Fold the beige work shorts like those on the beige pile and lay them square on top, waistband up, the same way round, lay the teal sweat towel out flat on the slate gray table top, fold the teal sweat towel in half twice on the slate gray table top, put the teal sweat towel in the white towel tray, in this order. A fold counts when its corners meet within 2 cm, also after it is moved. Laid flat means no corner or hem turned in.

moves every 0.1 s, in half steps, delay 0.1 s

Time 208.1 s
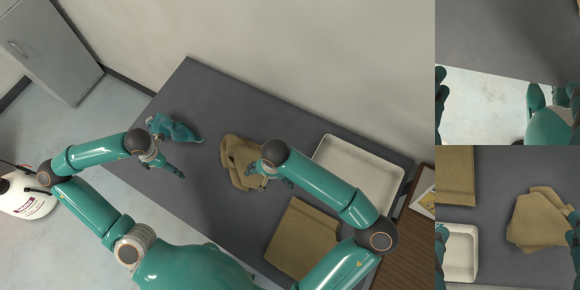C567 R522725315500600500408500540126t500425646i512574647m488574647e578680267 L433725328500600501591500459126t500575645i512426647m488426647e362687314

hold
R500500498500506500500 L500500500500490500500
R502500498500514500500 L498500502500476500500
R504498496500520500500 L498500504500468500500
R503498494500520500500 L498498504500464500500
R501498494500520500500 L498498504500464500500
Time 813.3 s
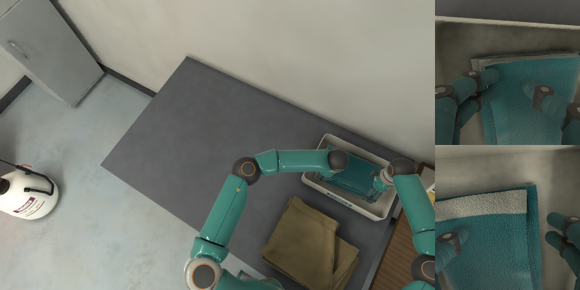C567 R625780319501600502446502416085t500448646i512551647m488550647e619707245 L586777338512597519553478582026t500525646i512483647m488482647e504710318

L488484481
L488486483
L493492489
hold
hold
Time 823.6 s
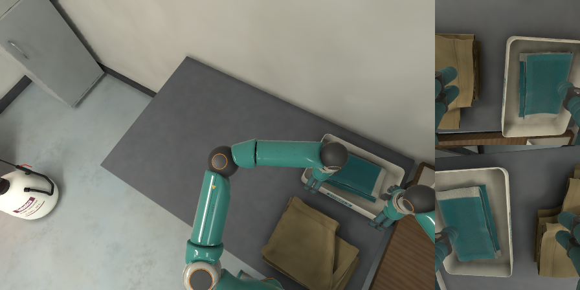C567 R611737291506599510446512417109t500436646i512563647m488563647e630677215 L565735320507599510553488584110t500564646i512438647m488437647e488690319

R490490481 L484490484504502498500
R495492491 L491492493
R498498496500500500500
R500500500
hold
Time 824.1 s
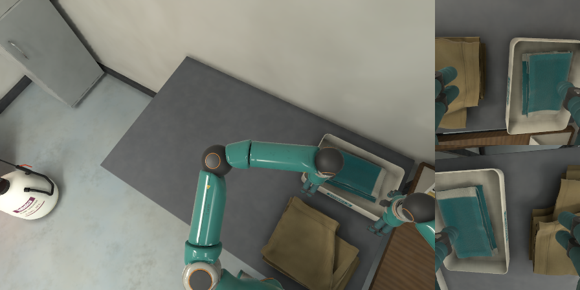C567 R609735288508599512446514417109t500436646i512563647m488563647e631675211 L563733318508599512554486583110t500564646i512438647m488437647e484688319

hold
hold
hold
hold
hold
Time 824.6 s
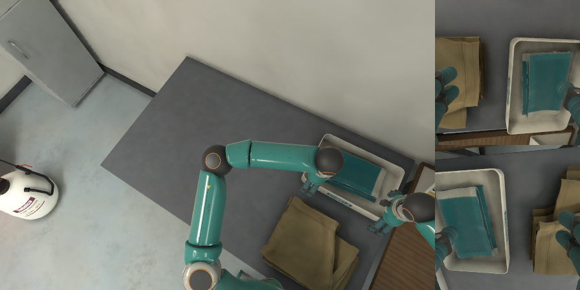C567 R609735288508599512446514417109t500436646i512563647m488563647e631675211 L563733318508599512554486583110t500564646i512438647m488437647e484688319

hold
hold
hold
hold
hold
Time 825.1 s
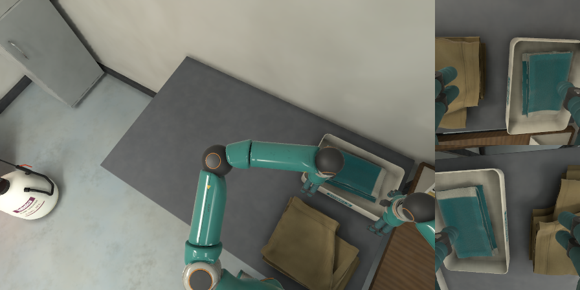C567 R609735288508599512446514417109t500436646i512563647m488563647e631675211 L563733318508599512554486583110t500564646i512438647m488437647e484688319

done
